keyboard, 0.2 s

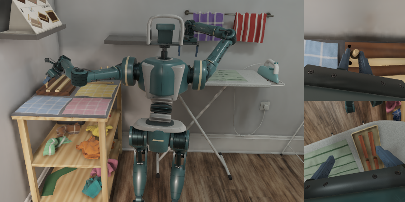R 268 409 1858, 0 100 0, -99 0 10, 110. L -683 569 1647, -69 71 14, 21 1 98, 22. Base. Camera 660, 1 39 92, 100 -3 0

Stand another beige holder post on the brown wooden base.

L> a6 s7 q1 x11
